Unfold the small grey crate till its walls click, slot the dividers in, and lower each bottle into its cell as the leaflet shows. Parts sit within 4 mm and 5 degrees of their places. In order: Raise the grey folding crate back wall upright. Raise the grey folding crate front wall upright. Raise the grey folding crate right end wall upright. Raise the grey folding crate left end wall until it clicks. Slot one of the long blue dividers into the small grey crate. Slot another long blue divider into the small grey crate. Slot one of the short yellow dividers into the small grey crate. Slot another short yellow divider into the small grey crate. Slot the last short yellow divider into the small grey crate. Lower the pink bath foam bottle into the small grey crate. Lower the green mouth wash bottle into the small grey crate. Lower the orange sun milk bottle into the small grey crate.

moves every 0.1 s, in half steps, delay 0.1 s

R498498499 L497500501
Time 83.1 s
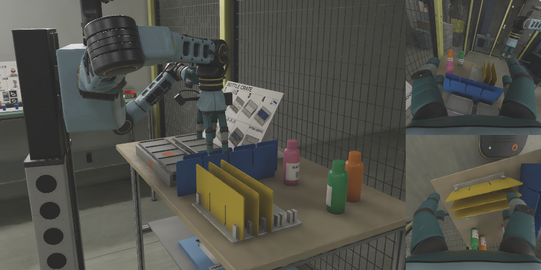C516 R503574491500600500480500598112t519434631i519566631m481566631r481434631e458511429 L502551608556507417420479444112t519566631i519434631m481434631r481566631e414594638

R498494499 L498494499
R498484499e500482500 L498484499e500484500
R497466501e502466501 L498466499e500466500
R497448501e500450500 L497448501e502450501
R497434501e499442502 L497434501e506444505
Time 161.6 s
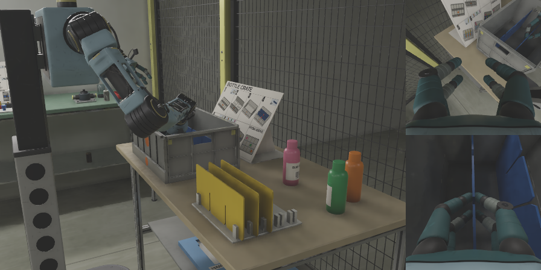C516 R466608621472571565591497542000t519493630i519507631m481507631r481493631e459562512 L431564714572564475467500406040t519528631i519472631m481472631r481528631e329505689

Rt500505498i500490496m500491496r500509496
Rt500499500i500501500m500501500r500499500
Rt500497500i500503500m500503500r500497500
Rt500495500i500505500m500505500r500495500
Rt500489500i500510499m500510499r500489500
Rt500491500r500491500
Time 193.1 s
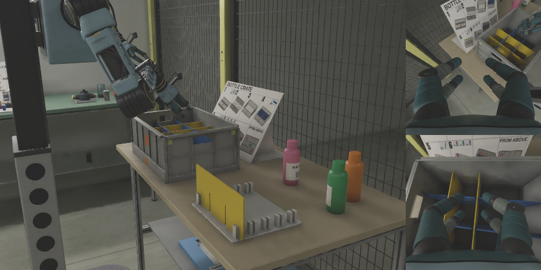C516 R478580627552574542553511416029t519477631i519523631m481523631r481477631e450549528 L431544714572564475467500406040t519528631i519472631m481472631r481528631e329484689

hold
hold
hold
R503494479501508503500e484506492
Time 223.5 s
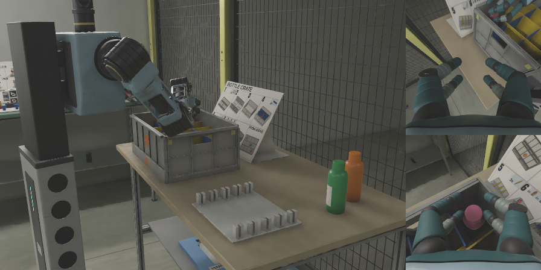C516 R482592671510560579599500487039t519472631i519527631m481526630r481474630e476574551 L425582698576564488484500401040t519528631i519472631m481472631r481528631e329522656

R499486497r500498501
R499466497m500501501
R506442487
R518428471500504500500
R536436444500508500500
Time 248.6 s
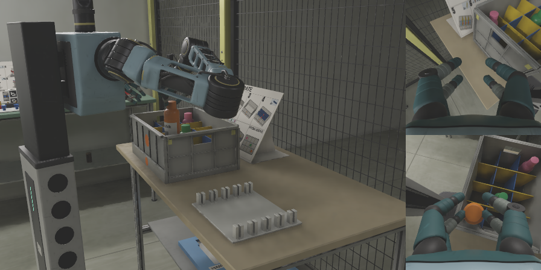C516 R469565588458577548575500566029t519478631i519523631m481523630r481478630e510545490 L425582698576564488484500401040t519528631i519472631m481472631r481528631e329522656

R501594494e482520478
R500592496e484520483
R500584496
R500566496
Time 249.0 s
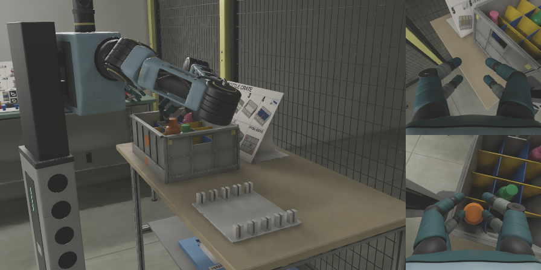C516 R469582587458577549576500565029t519478631i519523631m481523630r481478630e506550486 L425582698576564488484500401040t519528631i519472631m481472631r481528631e329522656

R498550495
R499536497
R499528497
R499516497
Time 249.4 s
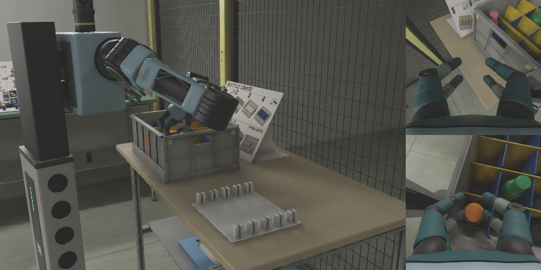C516 R469591587458577549576500565029t519478631i519523631m481523630r481478630e504552485 L425582698576564488484500401040t519528631i519472631m481472631r481528631e329522656

hold
hold
hold
R499504497m500491497r500509497
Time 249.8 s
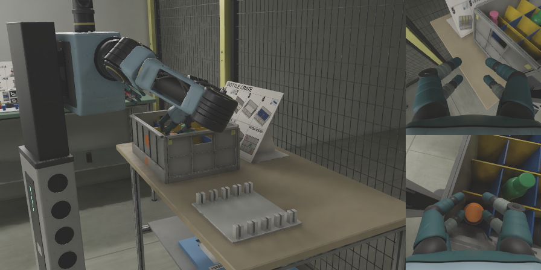C516 R469593587458577549576500565029t519478631i519523631m481523630r481478630e504552485 L425582698576564488484500401040t519528631i519472631m481472631r481528631e329522656

Rm500497499r500503499
Rt500499500i500501500m500501500r500499500
Rt500496500i500504500m500503500r500497500
Rt500495500i500505500m500504500r500496500
hold
Rt500497500m500501500
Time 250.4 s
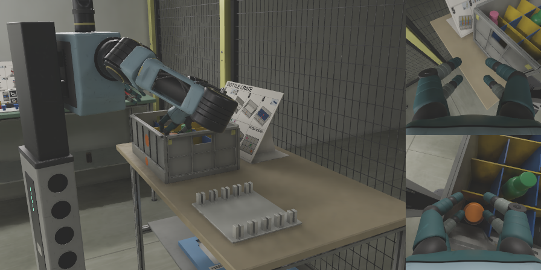C516 R469593587458577549576500565037t519474631i519527631m481526630r481475630e504552485 L425582698576564488484500401040t519528631i519472631m481472631r481528631e329522656

Rt500499500m500500501r500499501
R501496498m500501501r500499501
R501480498r500499501
R501462498
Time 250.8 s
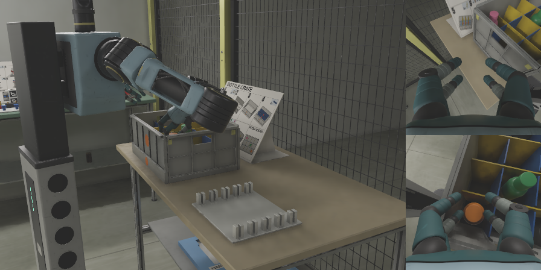C516 R469592587458577549576500565040t519472631i519528631m481528631r481473631e504552485 L425582698576564488484500401040t519528631i519472631m481472631r481528631e329522656

R499444497
R499428497
R505412494500502500500
R518400486502506501500
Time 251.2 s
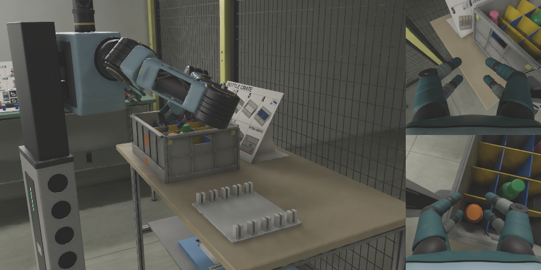C516 R470581587459577549576500565040t519472631i519528631m481528631r481472631e506549485 L425582698576564488484500401040t519528631i519472631m481472631r481528631e329522656

R547410467504516502500
R574432447505528503500
R596454431507536503500
R605468424507540503500
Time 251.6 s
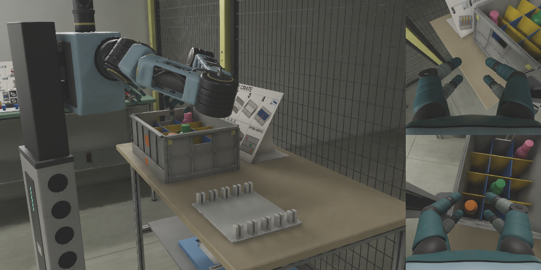C516 R480569581465575556584499554040t519472631i519528631m481528631r481472631e503538474 L425582698576564488484500401040t519528631i519472631m481472631r481528631e329522656

R611476422507540503500
R610478424507540503500
R605478429507538503500
R596480435507536503500e431424454
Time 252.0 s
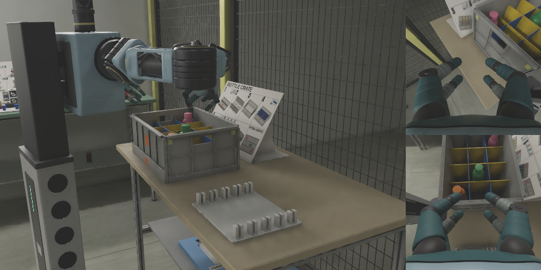C516 R498565568477572566594500534040t519472631i519528631m481528631r481472631e490520459 L425582698576564488484500401040t519528631i519472631m481472631r481528631e329522656

R580484445505530503500
R561488456504524502500
R538492472
hold
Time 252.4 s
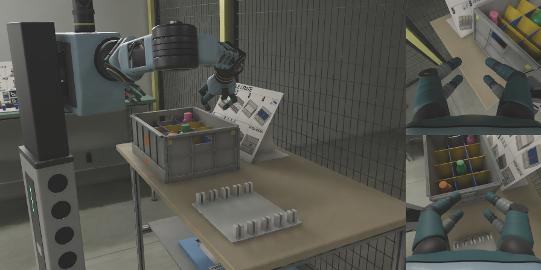C516 R510562561486570570598501519040t519472631i519528631m481528631r481472631e483513455 L425582698576564488484500401040t519528631i519472631m481472631r481528631e329523656

hold
hold
hold
hold
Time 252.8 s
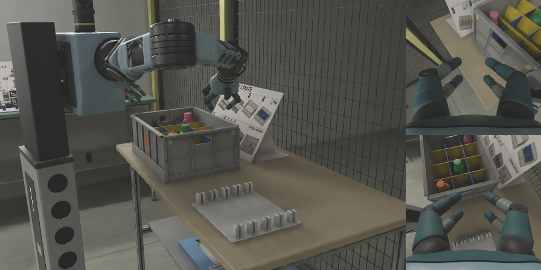C516 R511562560486570570598500519040t519472631i519528631m481528631r481472631e483513455 L425582698576564488484500401040t519528631i519472631m481472631r481528631e329523656

hold
hold
R498500499
hold
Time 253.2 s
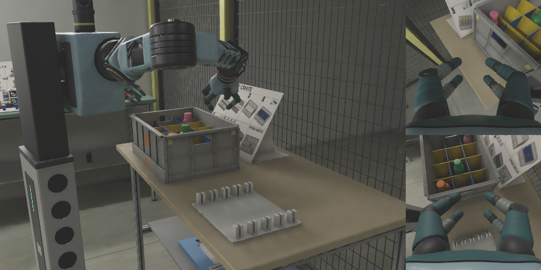C516 R511562560486570570598500519040t519472631i519528631m481528631r481472631e483513455 L425582698576564488484500401040t519528631i519472631m481472631r481528631e329523656

hold
hold
hold
hold
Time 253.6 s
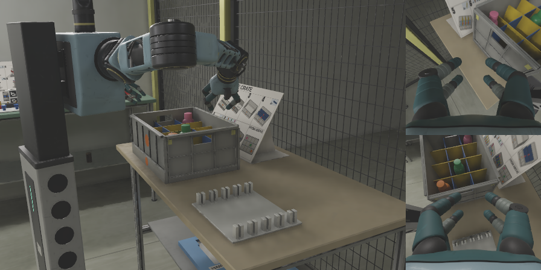C516 R511562560486570570598500519040t519472631i519528631m481528631r481472631e483513455 L425582698576564488484500401040t519528631i519472631m481472631r481528631e329523656

done
